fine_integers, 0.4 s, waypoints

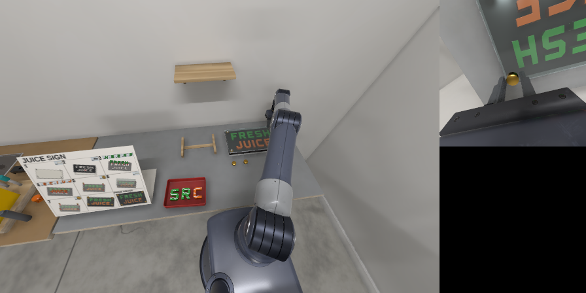R 676 -298 59, 0 -1 -100, 0 100 -1, 32. Base. Head -8 52. Camera 16 142 749, 61 -8 -79, -14 -99 0
67622,-29823,5912,-12,31387,-126,3168,0,0,0,-1390,9093

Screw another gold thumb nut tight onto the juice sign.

67638,-29810,5941,-13792,28252,-70,3168,0,-6,0,-1378,9087
